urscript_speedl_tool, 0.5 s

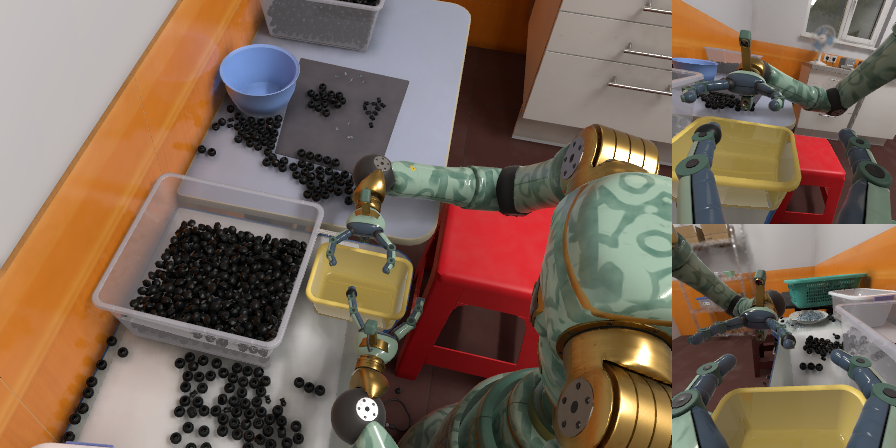R 55 756 514, -16 1 -99, -99 3 16, 65, tips 0 -39 94, 0 37 93. L 92 760 462, 25 -1 97, 96 -10 -25, 83, tips 0 45 97, 0 -50 96. Camera 1604, 2 79 61, 100 -3 0

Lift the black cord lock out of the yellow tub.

speedl(in_tool([0.003, -0.005, -0.011, -0.32, -0.04, 0.17]), a=5) # right
rq_move(170) # right
set_thumb([0.000, 0.033, -0.012]) # right
set_index([0.000, -0.038, -0.009]) # right
speedl(in_tool([0.004, -0.020, 0.010, 0.31, 0.09, -0.57]), a=5) # left
rq_move(12) # left
set_thumb([0.000, -0.008, -0.002]) # left
set_index([0.000, 0.000, 0.000]) # left
